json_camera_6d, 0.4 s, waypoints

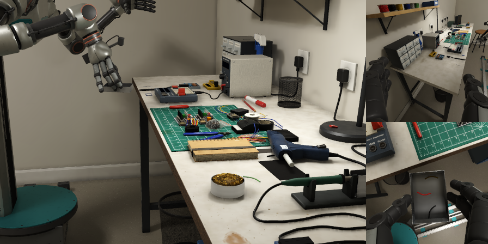R -222 -128 1479, 45 87 21, -7 27 -96, 59, tips 0 -36 145, 23 48 147, 0 41 147, -23 103 129. L -211 -565 2223, 63 45 -62, -77 32 -55, 126, tips 0 76 145, 23 -74 147, 0 -74 147, -23 -74 147. Base. Camera 1163, 1 -96 -27
{"right": {"position": [-0.222, -0.128, 1.479], "rotation": [0.892, -0.414, -0.184, -0.073, 0.269, -0.960], "gripper": 0.059, "thumb": [0.000, -0.036, 0.145], "index": [0.023, 0.048, 0.147], "middle": [0.000, 0.041, 0.147], "ring": [-0.023, 0.103, 0.129]}, "left": {"position": [-0.211, -0.565, 2.223], "rotation": [0.046, -0.829, -0.557, -0.772, 0.325, -0.547], "gripper": 0.126, "thumb": [0.000, 0.076, 0.145], "index": [0.023, -0.074, 0.147], "middle": [0.000, -0.074, 0.147], "ring": [-0.023, -0.074, 0.147]}, "base": [0.000, 0.000, 0.000]}

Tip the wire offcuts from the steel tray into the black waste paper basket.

{"right": {"position": [-0.222, -0.034, 1.505], "rotation": [0.892, -0.414, -0.184, -0.073, 0.269, -0.960], "gripper": 0.045, "thumb": [0.000, -0.029, 0.144], "index": [0.023, 0.049, 0.147], "middle": [0.000, 0.031, 0.146], "ring": [-0.023, 0.102, 0.129]}, "left": {"position": [-0.211, -0.471, 2.249], "rotation": [0.045, -0.829, -0.557, -0.772, 0.325, -0.547], "gripper": 0.126, "thumb": [0.000, 0.076, 0.145], "index": [0.023, -0.074, 0.147], "middle": [0.000, -0.074, 0.147], "ring": [-0.023, -0.074, 0.147]}, "base": [0.000, 0.000, 0.000]}
